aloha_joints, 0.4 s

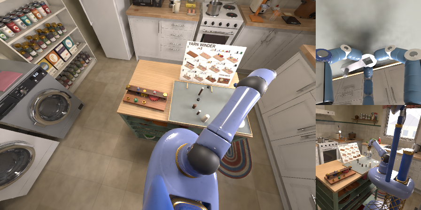R joints 27 65 -23 53 23 65 3, 558 -377 19, 1 0 -100, 64 -77 0, 24, tips 0 -21 131, 17 10 131, -17 9 132. Torso joints 584. Base. Camera 6 162 712, 49 9 -87, 18 -98 0
[0.475, 1.139, -0.403, 0.927, 0.406, 1.135, 0.046, 0.17, 0.000, -0.021, 0.131, 0.017, 0.010, 0.131, -0.017, 0.009, 0.132, 0.584, 0.000, 0.000, 0.000]

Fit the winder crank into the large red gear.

[0.331, 0.914, -0.448, 1.195, 0.388, 1.113, -0.038, 0.07, 0.000, -0.005, 0.121, -0.004, -0.002, 0.114, 0.005, -0.003, 0.114, 0.584, 0.000, 0.000, 0.000]
